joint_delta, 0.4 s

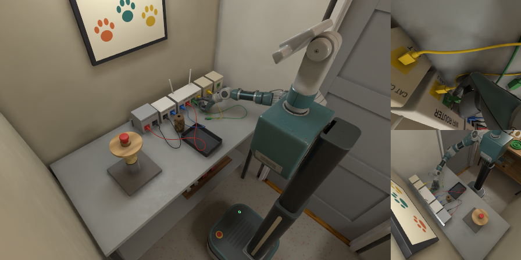R joints 34 42 -46 72 78 -31 158, 692 -210 46, 88 47 -4, -10 10 -99, 3, tips 14 34 124, 16 60 126, 6 43 69, -10 40 61, -21 39 56. Torso joints 767. Base. Camera -92 598 961, 48 -49 -73, -70 -71 2

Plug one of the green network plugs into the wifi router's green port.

R472521497540456537499506t501495500i499505499m500500505r500500504l501499505 B500500500
